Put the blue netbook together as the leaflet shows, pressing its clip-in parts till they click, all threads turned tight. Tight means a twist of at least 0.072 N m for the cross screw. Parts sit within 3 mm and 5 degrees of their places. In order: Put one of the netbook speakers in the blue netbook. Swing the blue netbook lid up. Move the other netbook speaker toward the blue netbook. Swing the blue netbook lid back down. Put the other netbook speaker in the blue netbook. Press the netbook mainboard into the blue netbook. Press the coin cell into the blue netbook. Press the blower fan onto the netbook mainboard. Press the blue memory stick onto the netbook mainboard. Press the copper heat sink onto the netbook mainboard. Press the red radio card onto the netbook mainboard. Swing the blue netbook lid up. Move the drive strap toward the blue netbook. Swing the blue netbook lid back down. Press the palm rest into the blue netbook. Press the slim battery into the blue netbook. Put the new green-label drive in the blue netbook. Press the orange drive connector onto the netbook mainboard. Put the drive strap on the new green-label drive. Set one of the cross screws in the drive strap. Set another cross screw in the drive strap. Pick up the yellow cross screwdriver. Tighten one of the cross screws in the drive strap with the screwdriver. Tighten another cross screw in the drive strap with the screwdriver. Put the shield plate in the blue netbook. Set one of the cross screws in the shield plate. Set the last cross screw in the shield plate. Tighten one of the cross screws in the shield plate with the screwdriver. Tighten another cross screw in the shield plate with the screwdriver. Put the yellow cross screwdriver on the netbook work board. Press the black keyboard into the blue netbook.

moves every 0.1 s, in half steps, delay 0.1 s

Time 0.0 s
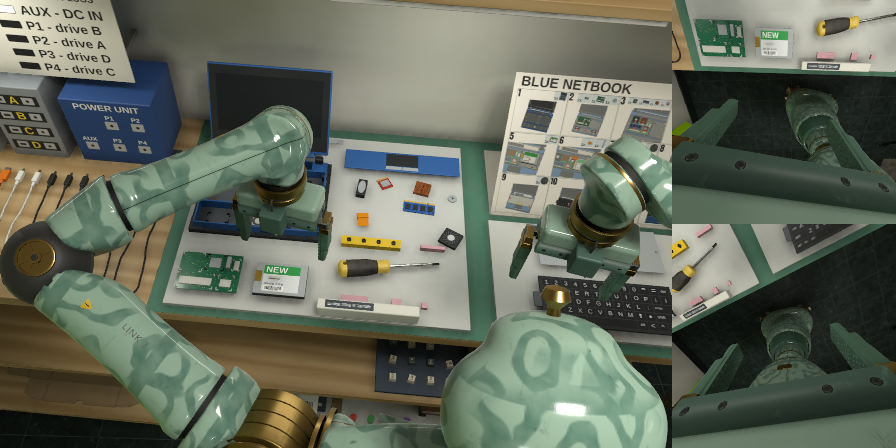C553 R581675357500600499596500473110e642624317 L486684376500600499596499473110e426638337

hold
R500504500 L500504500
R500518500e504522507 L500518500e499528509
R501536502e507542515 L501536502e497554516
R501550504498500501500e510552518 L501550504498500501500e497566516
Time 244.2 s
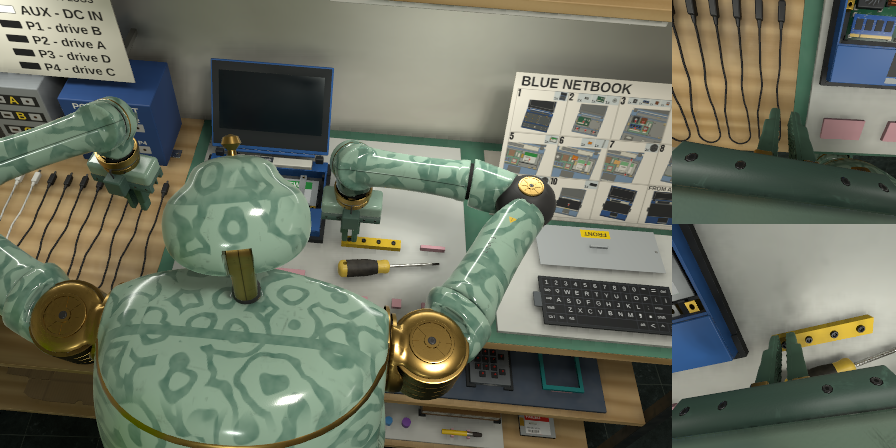C553 R513746424501600500600499492008e581684400 L415721423501600505597500476012e350679387

R500494500
R499484498
R496468501
R489454505
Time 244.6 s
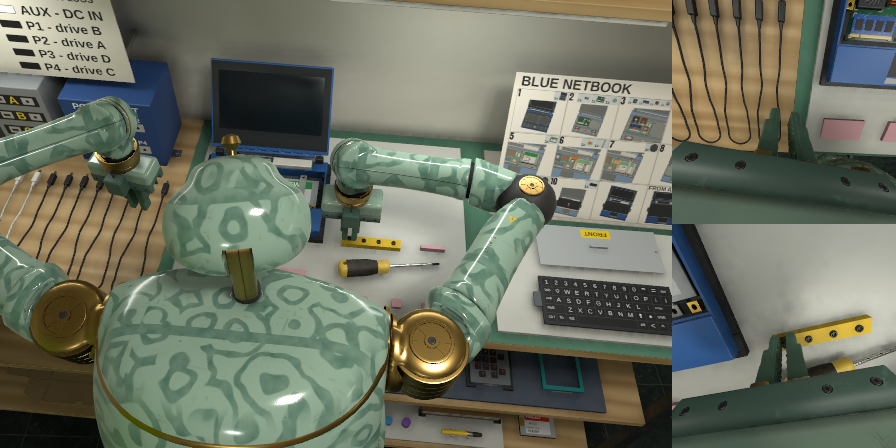C553 R513744424500600500600500492008e581684400 L415721423501600505597500476012e350679387

R471452522
R445466544
R419482563
R406494573503498501500
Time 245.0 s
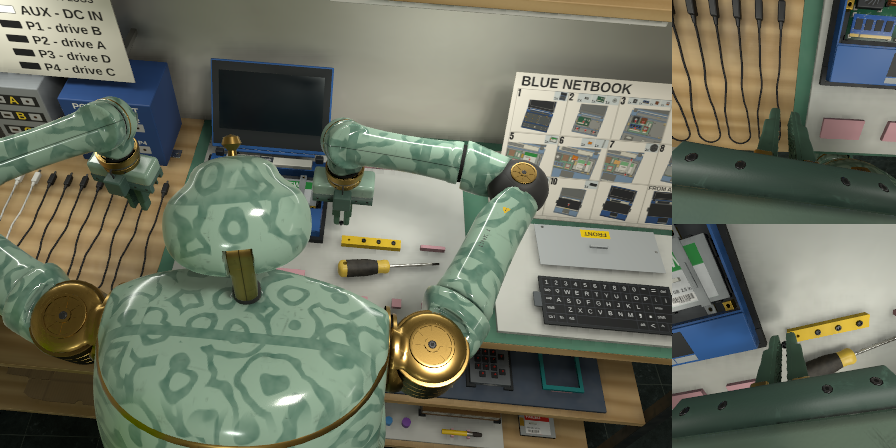C553 R507736429501600500600499492008e574678404 L415721423501600505597500476012e350679387

R412508567
R433522552
R456530533503500501500
R481530514e480530508
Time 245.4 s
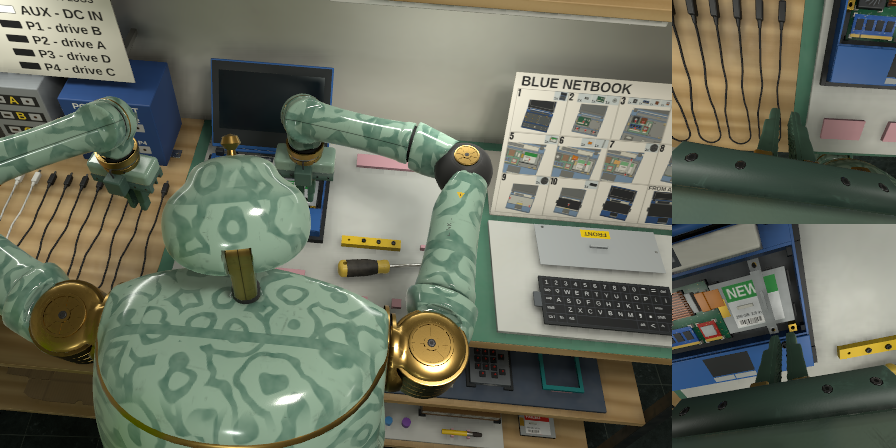C553 R490737443501600500600499493008e555679412 L415721423501600505597500476012e350679387

R497522503
hold
hold
hold
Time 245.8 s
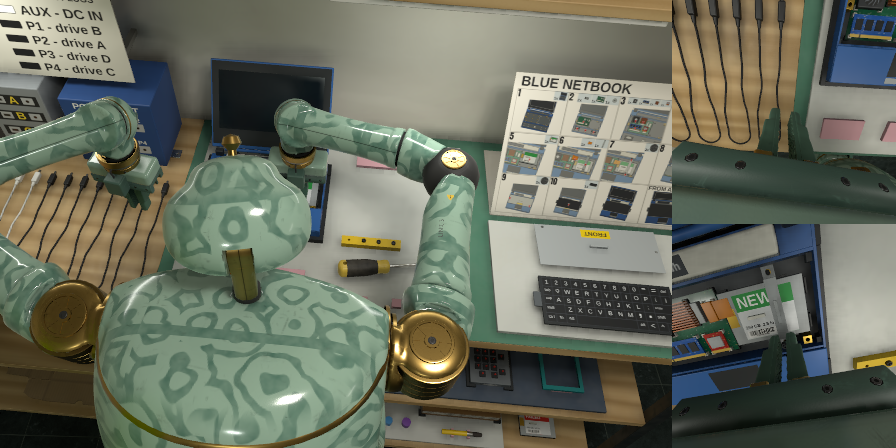C553 R487742445500600501600500493008e552683413 L415721423501600505597500476012e350679387

R499500496
R500502494
R500504492
R500506494
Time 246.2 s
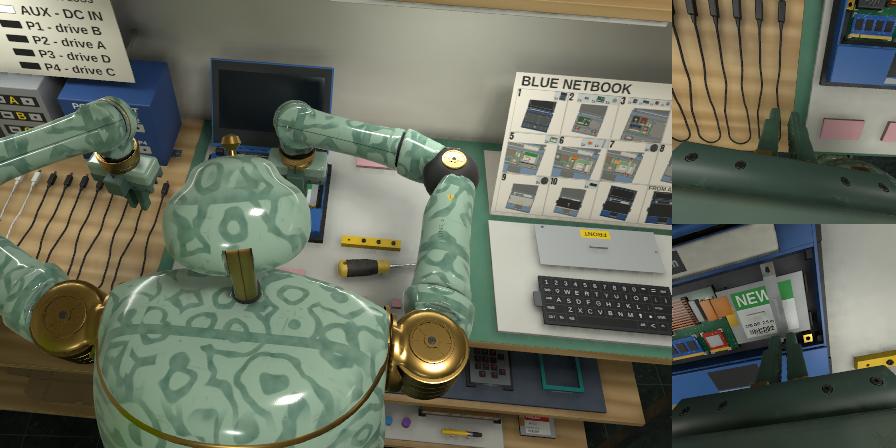C553 R487742444500600501600500493008e552683413 L415721423501600505597500476012e350679387

R499506498
R500506500
R499506498
R501506497
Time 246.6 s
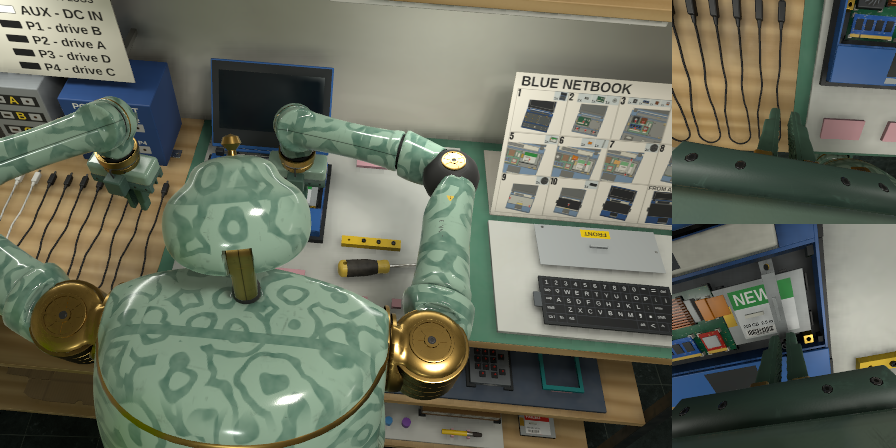C553 R487744444500600500600500493008e552684413 L415721423501600505597500476012e350679387

R502504499
R500504500
R499504498
R499504498
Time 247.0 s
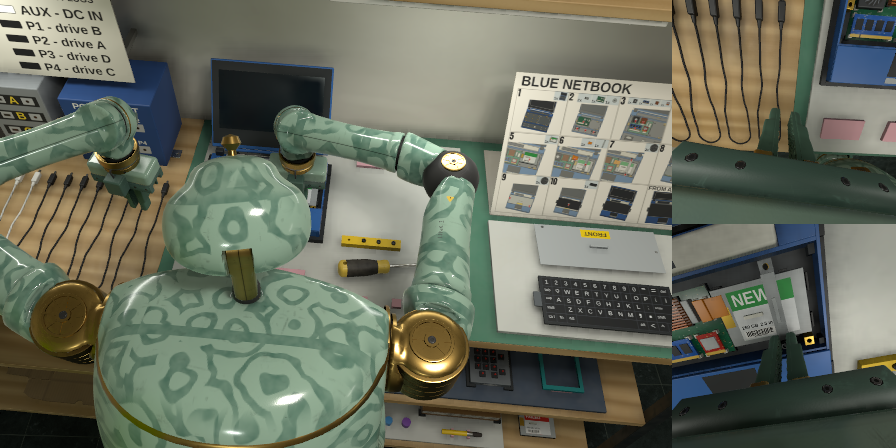C553 R487745444500600500600500493008e552685413 L415721423501600505597500476012e350679387

R499504498
R499506498
R499508498
R500500500
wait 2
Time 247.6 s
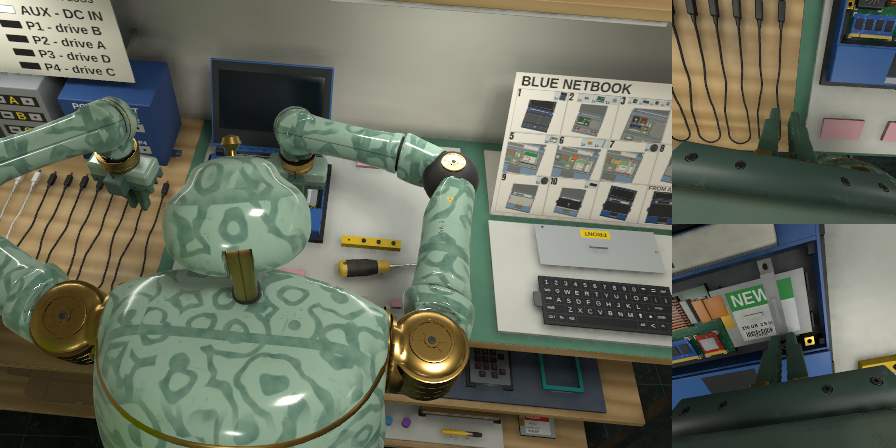C553 R487745444500600501600500493008e552685413 L415721423501600505597500476012e350679387

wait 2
R499500498
R499500498500500500510
R499500498500500500505
hold
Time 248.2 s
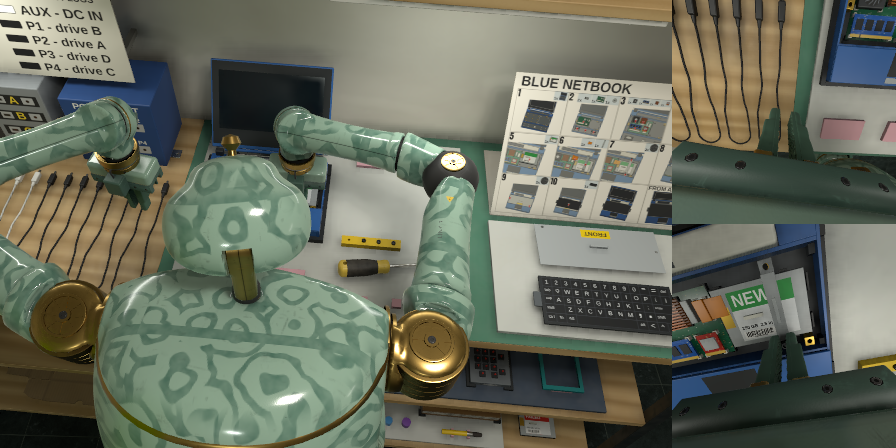C553 R487745444500600500600500493016e552685413 L415721423501600505597500476012e350679387

R501496497
R501490497
R500476500
R500462500
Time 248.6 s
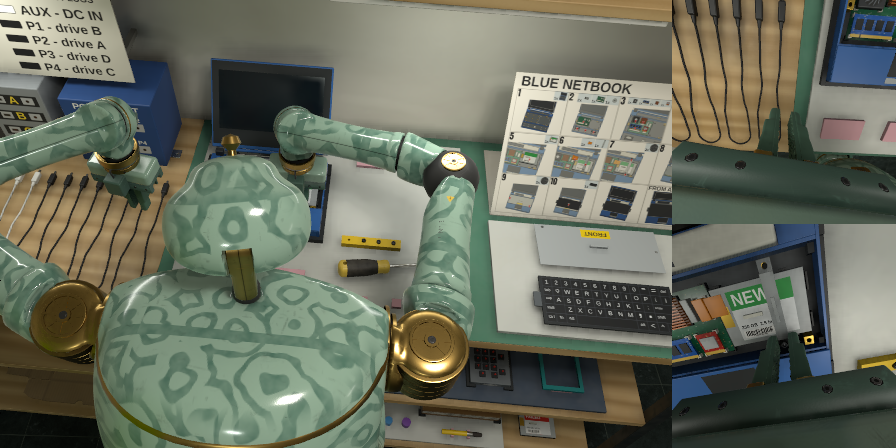C553 R487745443500600500600500493013e552685413 L415721423501600505597500476012e350679387

R510454493
R528456481
R553466467
R579482452
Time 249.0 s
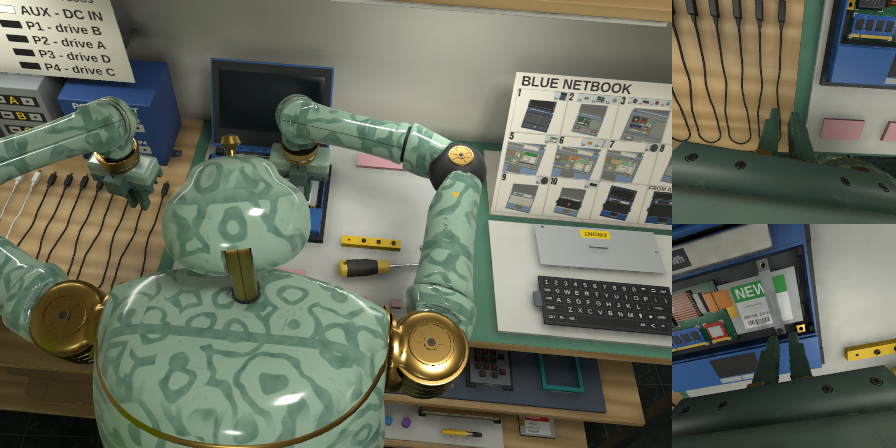C553 R489736442500600501600500493013e555679412 L414721423501600505597500476012e350679387

R599494442
R606498438
R599504440
R582514447e578516448
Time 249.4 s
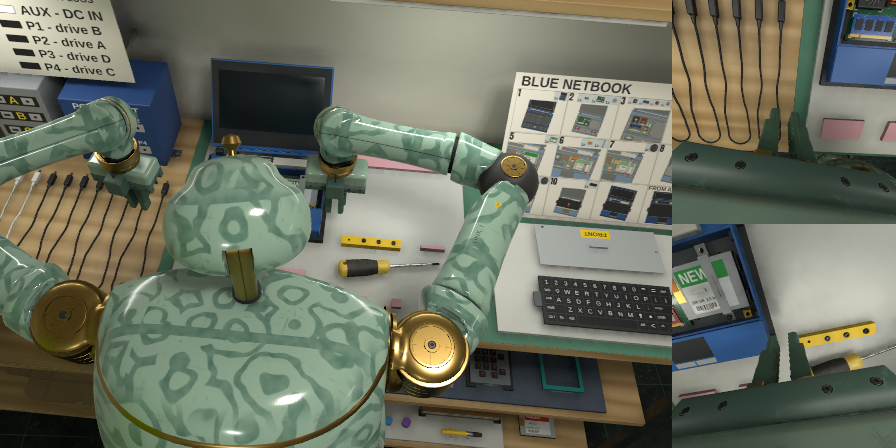C553 R508734431500600501600500493013e576676403 L415721423502600505597500476012e350679387

R556518464497502499500e553518462
R530520482e528518481
R511514495
hold
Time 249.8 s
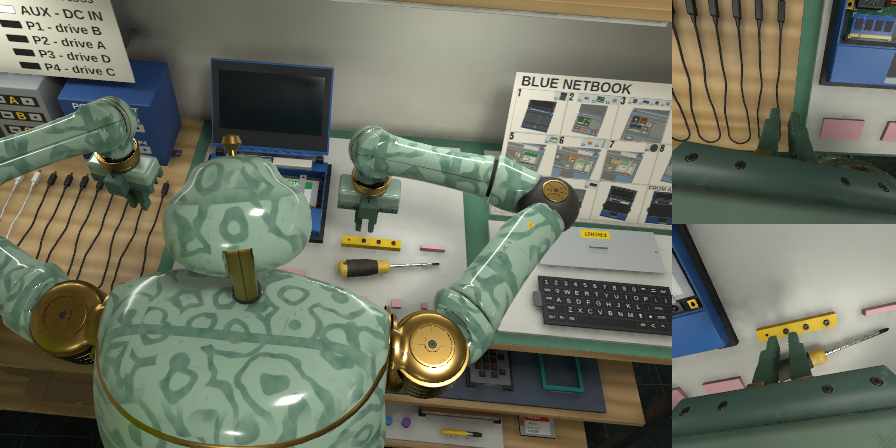C553 R521737423500600501600501492013e588680395 L415721423501600505597500476012e350679387

hold
R501500497500500500510
R501504496
R498510494
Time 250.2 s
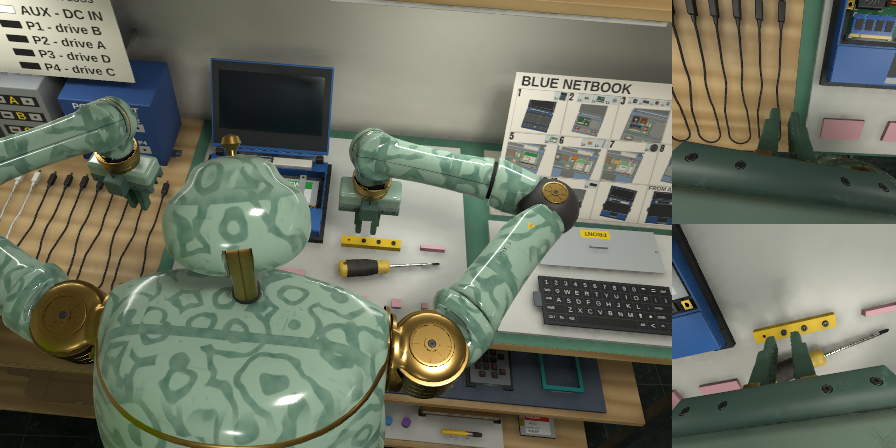C553 R521738423500600500600500492023e588680395 L415721423501600505597500476012e350679387

R498520492
R499526490
R499528490498500501500
R500524492
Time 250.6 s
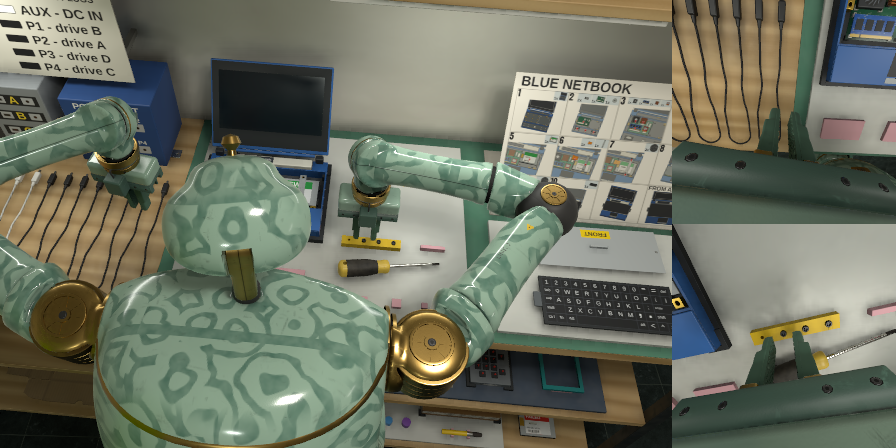C553 R521742422500600500600500492023e588682395 L415721423501600505597500476012e350679387

R499516496
R499510498
R500504500
hold
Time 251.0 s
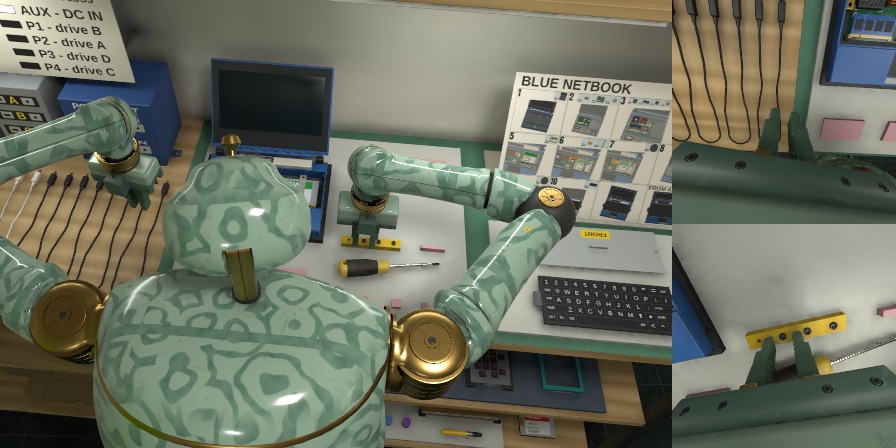C553 R521746421500600499600500492023e588685395 L415721423501600505597500476012e350679387

hold
hold
R500500500500500500477
hold
R499500498
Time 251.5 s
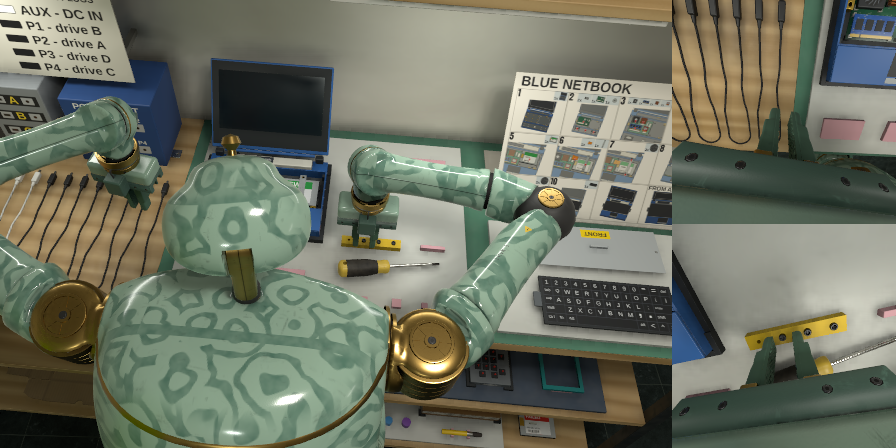C553 R521746421500600499600500492008e588685395 L415721423501600505597500476012e350679387

hold
R501494497
R501486497
R498470501
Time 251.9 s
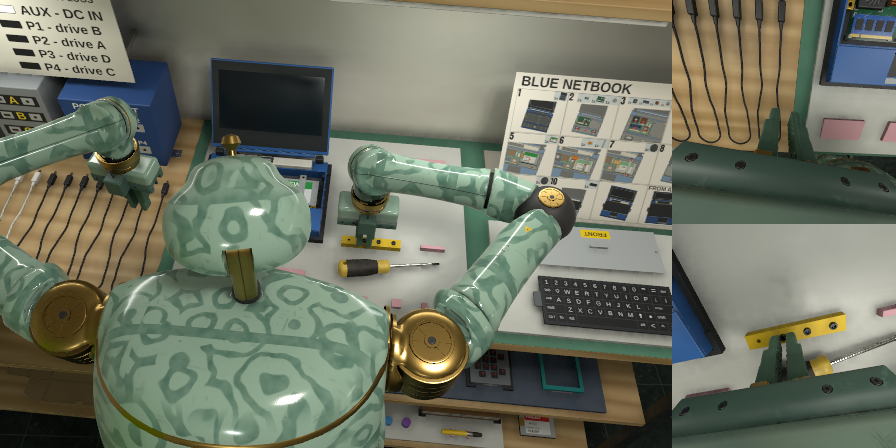C553 R521745421500600499600500492008e588685395 L415721423501600505597500476012e350679387

R495454506
R483452520
R465464542
R448480569
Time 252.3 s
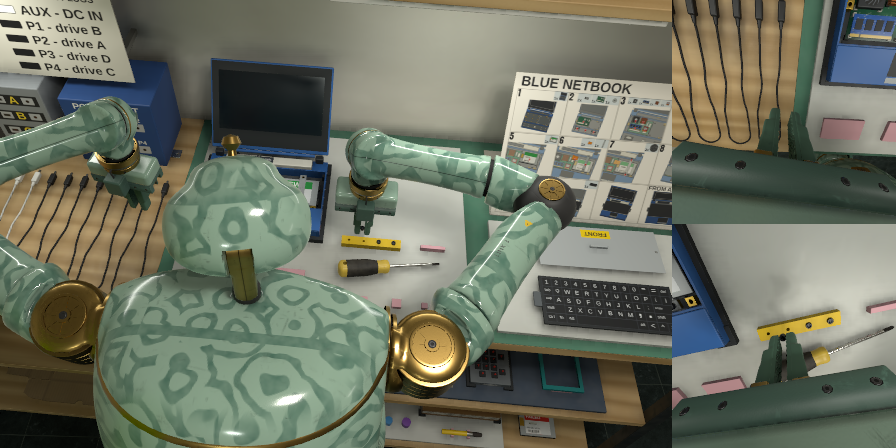C553 R517736425500600499600500492008e584678398 L415721423501600505597500476012e350679387

R434492585502498499500
R427498594
R425498597
R427500596
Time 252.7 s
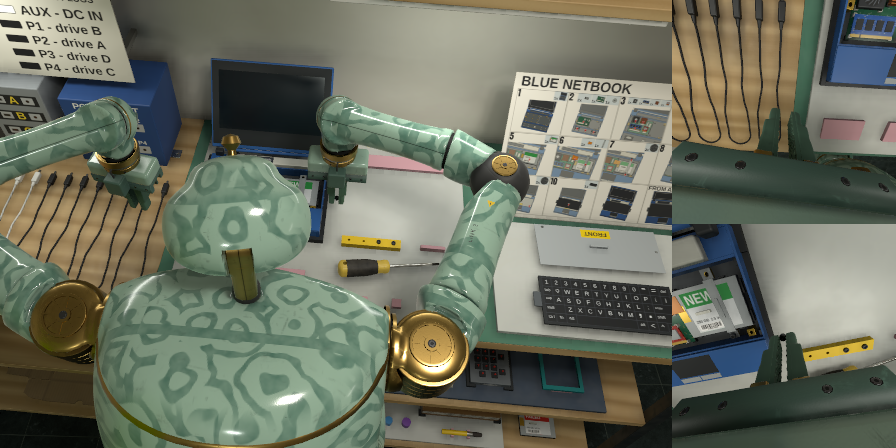C553 R504735442501600499600499493008e570678406 L415721423501600505597500476012e350679387

R429502593
R437510580
R454524560
R473530536
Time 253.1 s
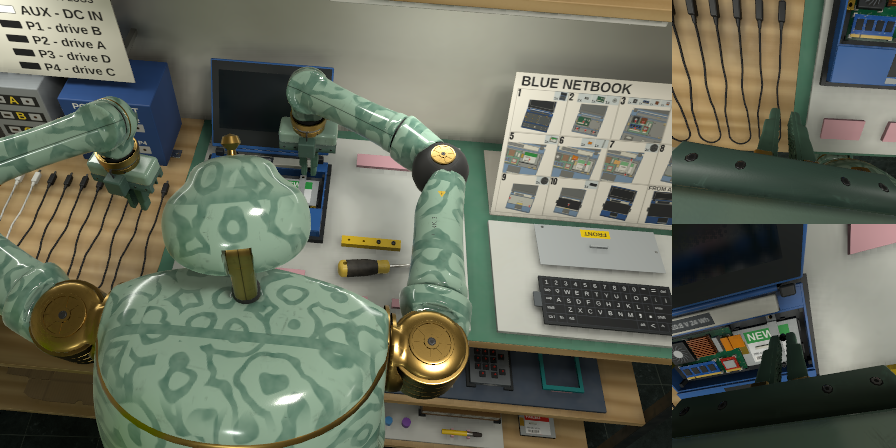C553 R490737461501600499600499493008e544682414 L414721423501600505597500476012e350679387

R490528516
R499520503
hold
hold
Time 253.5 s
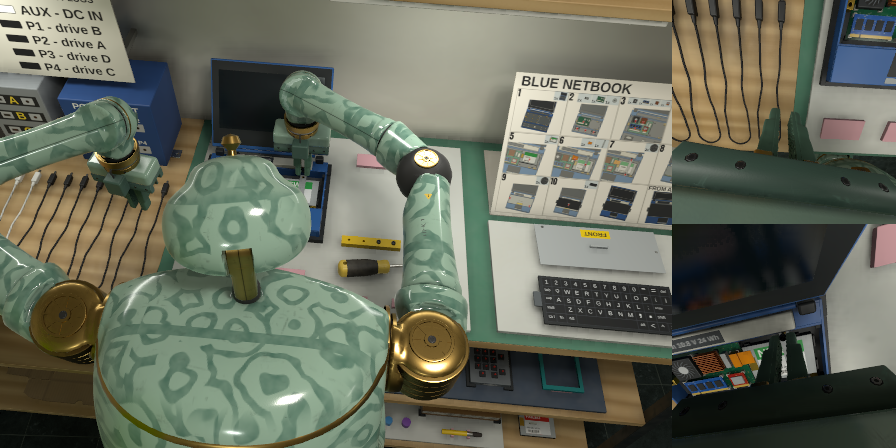C553 R488742463500600500600500493008e541685414 L415721423501600505597500476012e350679387

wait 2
R501502496
R500504494
R501506496
R501506497
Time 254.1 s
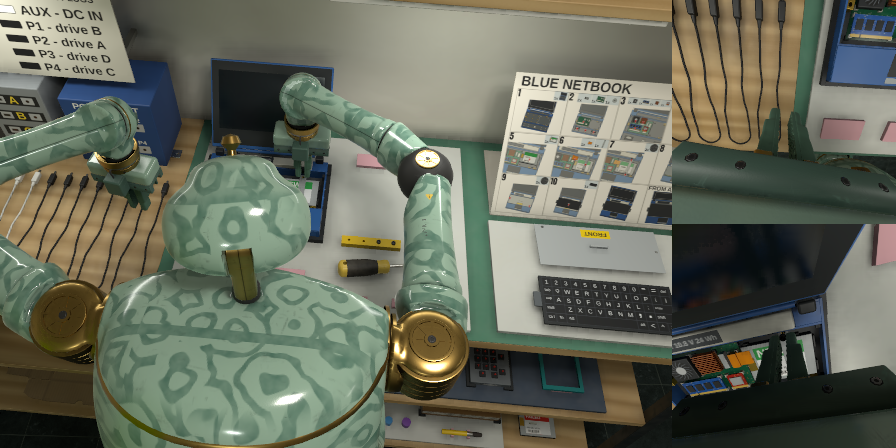C553 R488742463500600500600500493008e542686414 L415721423501600505597500476012e350679387

R499508498
R499506498
R499504498
R500504500
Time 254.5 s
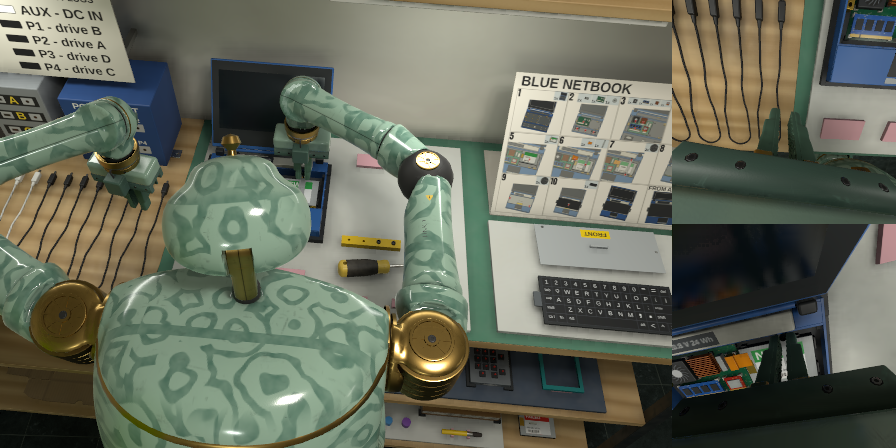C553 R488744463500600500600500493008e542687414 L415721423501600505597500476012e350679387

R500504500
R499504498
R499504498
R502506499
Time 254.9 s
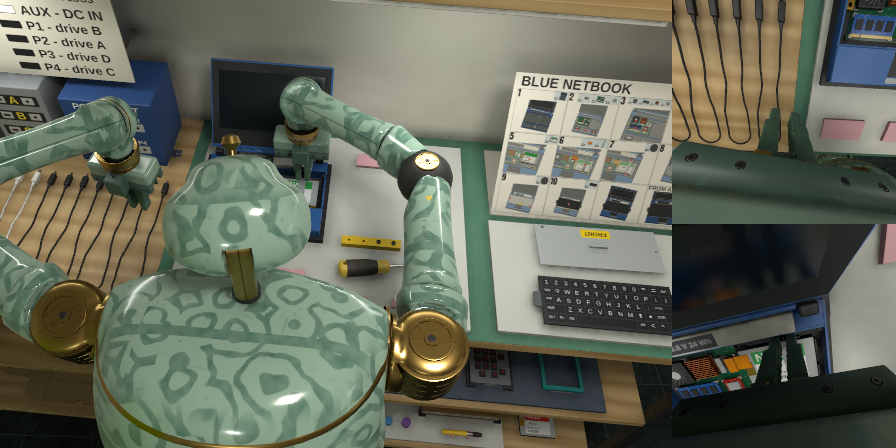C553 R488745463500600500600500493008e542687414 L415721423501600505597500476012e350679387

R502506499
hold
R502508499
R500500500
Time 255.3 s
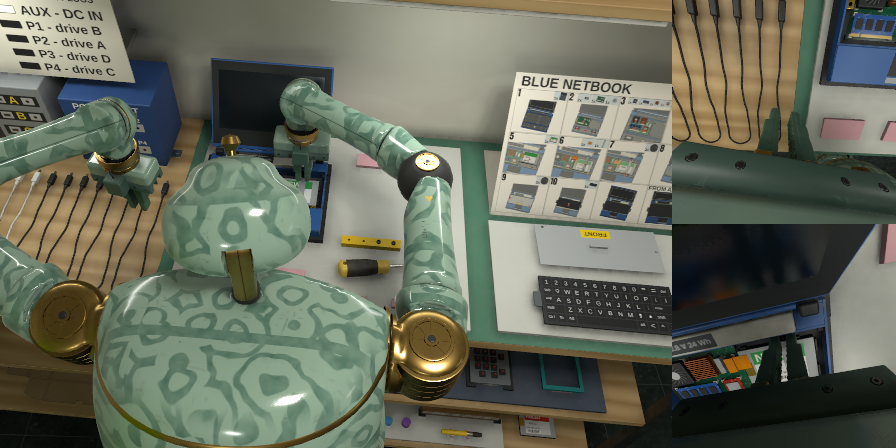C553 R488745463500600500600500493008e542687414 L415721423501600505597500476012e350679387

hold
hold
hold
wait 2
R502500499500500500510
